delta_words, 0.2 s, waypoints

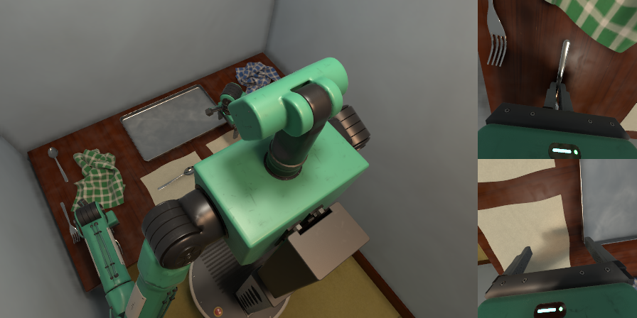R 48 1085 773, -1 100 0, -56 0 83, 110. L -396 1177 312, 1 100 0, 82 -1 57, 7. Base. Camera 1996, 8 87 49, 100 -9 0

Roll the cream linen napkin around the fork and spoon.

R right 0 L right 13 up 26 away 11 cw 5 close 6 B500500500
